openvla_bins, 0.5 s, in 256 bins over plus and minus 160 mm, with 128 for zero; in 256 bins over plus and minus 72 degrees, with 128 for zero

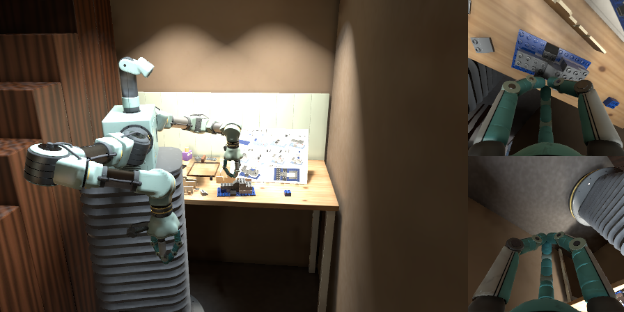R -198 299 1055, 2 94 34, -1 -34 94, 0, tips 0 -7 146, 7 5 146, -6 5 146. L -2 96 1811, 1 94 34, 57 -28 77, 4, tips 0 11 144, 8 -5 144, -8 -5 143. Base. Camera 810, -1 -94 -34

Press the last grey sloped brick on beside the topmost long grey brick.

128 128 128 128 128 128 0 128 128 127 128 128 128 128 128 128 93 134 127 129 215 159 95 128 135 129 135 123 130 121 123 129 128 128 128
